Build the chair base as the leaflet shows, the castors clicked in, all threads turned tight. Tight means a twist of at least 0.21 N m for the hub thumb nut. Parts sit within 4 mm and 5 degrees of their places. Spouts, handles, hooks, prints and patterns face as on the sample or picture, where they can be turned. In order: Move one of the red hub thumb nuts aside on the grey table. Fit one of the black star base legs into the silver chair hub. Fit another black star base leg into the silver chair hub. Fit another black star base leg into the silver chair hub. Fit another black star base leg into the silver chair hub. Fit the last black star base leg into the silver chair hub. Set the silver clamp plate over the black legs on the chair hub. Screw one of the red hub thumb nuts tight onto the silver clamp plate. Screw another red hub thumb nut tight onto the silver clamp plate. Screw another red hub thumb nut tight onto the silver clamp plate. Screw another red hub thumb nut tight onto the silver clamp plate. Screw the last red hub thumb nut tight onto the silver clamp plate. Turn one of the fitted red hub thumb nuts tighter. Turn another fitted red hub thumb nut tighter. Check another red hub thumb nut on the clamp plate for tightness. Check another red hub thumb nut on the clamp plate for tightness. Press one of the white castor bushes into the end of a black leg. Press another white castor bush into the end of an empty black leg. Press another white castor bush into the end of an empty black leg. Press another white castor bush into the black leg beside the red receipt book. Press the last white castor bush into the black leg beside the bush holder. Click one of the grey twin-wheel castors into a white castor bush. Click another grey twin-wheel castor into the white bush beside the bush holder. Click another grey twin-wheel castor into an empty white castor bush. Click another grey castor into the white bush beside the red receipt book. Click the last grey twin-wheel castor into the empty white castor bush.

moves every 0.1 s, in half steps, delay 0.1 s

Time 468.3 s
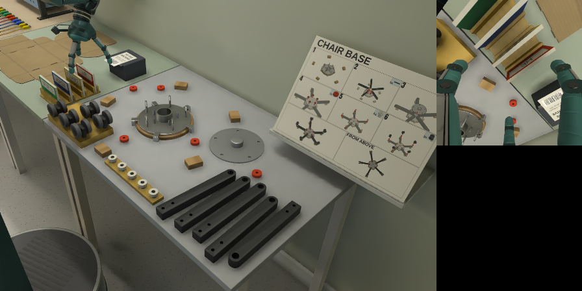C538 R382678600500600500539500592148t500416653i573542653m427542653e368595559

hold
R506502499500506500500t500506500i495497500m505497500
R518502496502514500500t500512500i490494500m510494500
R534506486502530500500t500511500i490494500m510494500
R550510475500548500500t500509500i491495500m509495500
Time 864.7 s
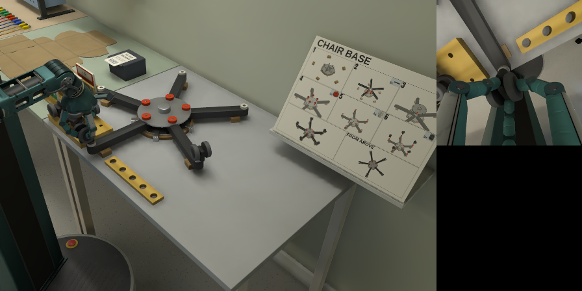C538 R407687499498600501476500403032t500474649i518510647m476514650e364623429

hold
hold
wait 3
R503502495503500503500
R506502490508500506500
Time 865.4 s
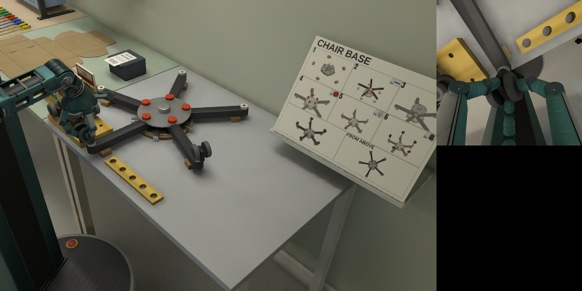C538 R407686499498600501476500403033t500474649i518510647m476514650e364623429

R508502488510500508500
R508500490510498508500
R507500494507498505500
hold
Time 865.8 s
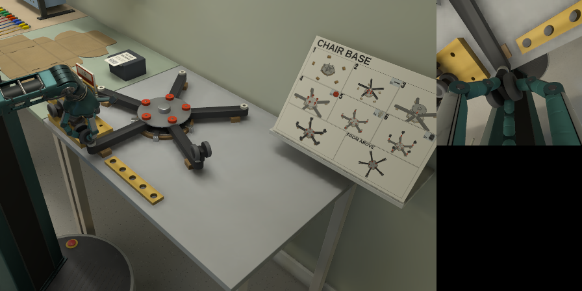C538 R408687498493599507476505403033t500474649i518510648m476514650e356623437

hold
hold
hold
hold
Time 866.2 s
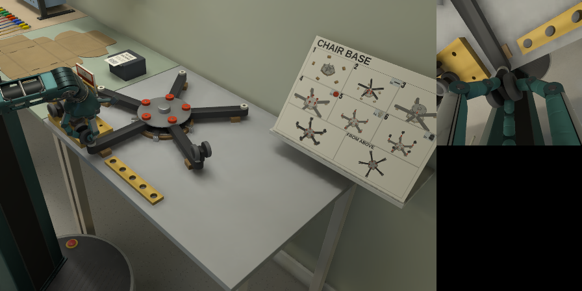C538 R408687497492599509477507403032t500474649i518510648m476514650e355623438

hold
hold
Rt500523488i476485483m531481480
hold
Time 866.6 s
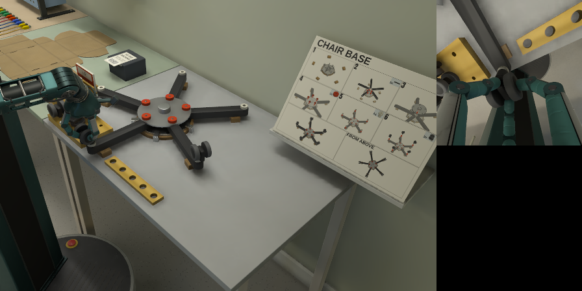C538 R408687497492599509477507403032t500474649i518510648m476514650e355623438

Ri476485483m531481480
Ri476485483m531481480
Ri476485483m531481480
Ri476485483m531481480
Ri476485483m530481480
Ri476485483m530481480
Ri476485483m530480480
Ri476485483m530480480
Ri476485483m530480480
Ri476485483m530480480
Ri476485483m530480480
Ri476485483m530480480
Ri476485483m530480480
Ri476485483m530480480
Ri476485483m530480480
Ri476485483m530480481
Ri476485483m530480481
Ri476485483m530480481
R500504500496502499500i476485483m530480481
R498508502493504497500i476485483m530480481
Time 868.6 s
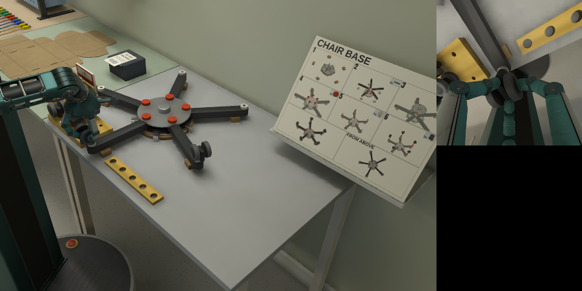C538 R408687497492599508476506403032t500474649i518510648m476514650e355623438

R496512501i476485482m530480480
R497514497496502499500i477485483m530479480
R496520493496500501500i477485484m530479480
R496524493i478486485m530479480
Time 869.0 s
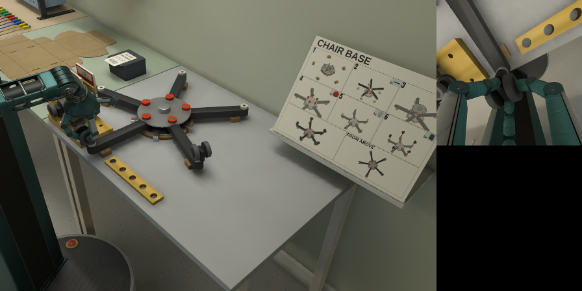C538 R408688498494600505475504403032t500475649i517510647m476514650e357623435

R496522493497500503500
hold
R498510498496500501500
R500500500500500498500
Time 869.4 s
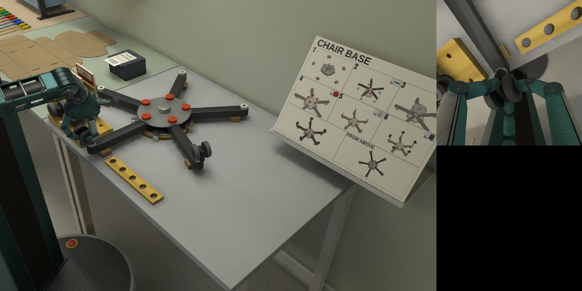C538 R408689497493600505475503403031t500475649i516509646m476514650e357623436

R500494502
R503490503502500498500
R503490503
hold
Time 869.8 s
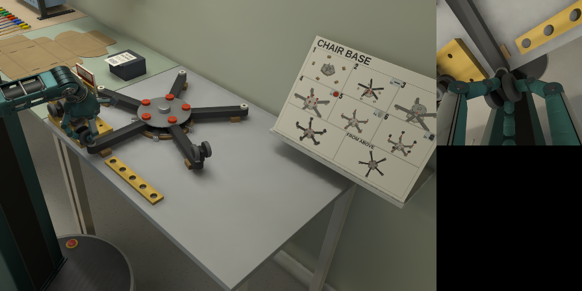C538 R408688498494600506475504403031t500475649i516509646m476514650e357623435

hold
hold
R504498499500502500500
R505500497500502502500
R507500494500502502500
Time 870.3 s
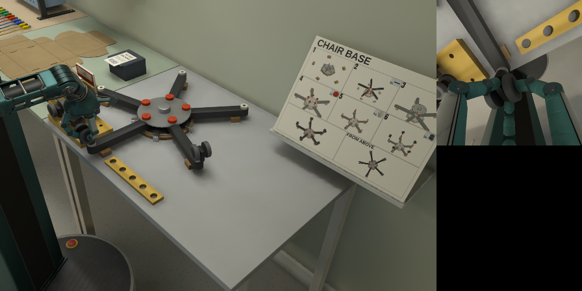C538 R408687498494600505475504403031t500475649i516509646m476514650e357623435

R507500494500502502500
hold
hold
hold
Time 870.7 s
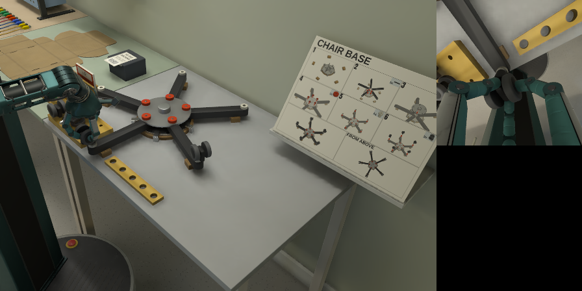C538 R409687497492600506474503404031t500475649i516509646m476514650e356624438

R500504500500500500500
R500508500498500500500
R500512498498500502500
R499514496498500502500
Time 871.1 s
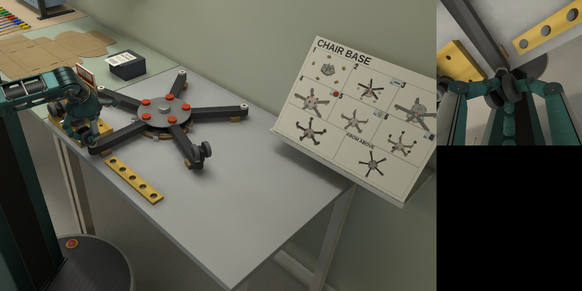C538 R409688497492600505474503404031t500475649i516509646m476514650e356624438

R497520495497500503500
R496524493
R496524493
R495520495
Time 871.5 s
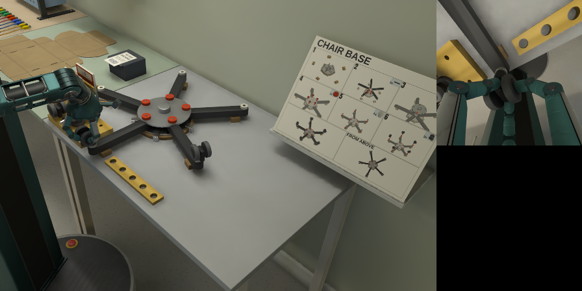C538 R409689496491599505473503404030t500475648i515509645m476514650e356624439

R498510498496500501500
R500502500498500500500
R500496502500500498500
R503492503502500498500
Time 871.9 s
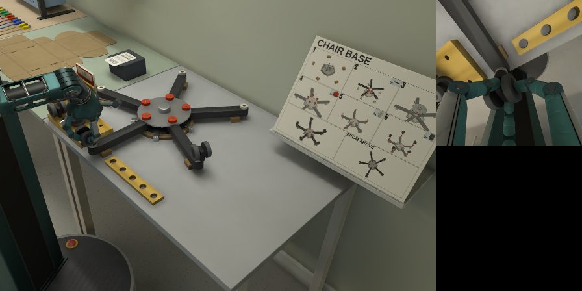C538 R409689496491599505474502404030t500475649i515509645m476514650e357624439

R503492503
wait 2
R502496502t500512495i489493494m518490492
R502498502t500499500i499500500m501500500
R500498502i501500500m499500500
R498496502t500499500i501501500
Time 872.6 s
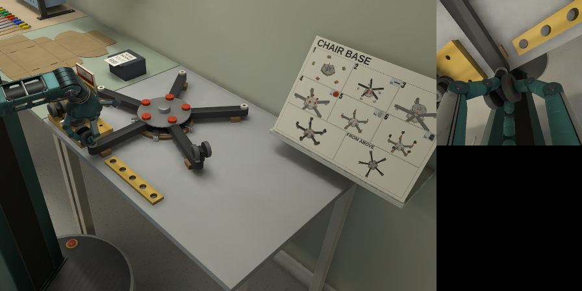C538 R409688496492600505474503404032t500474649i515509646m475514651e356624438

R497496505498500498500t500498500i501501500m500500499
R494492508t500498500i502501500m499500500
R492486508497500495500t500491502i512507503m494503501
R489480507496498493500t500491502i514508504m492504501
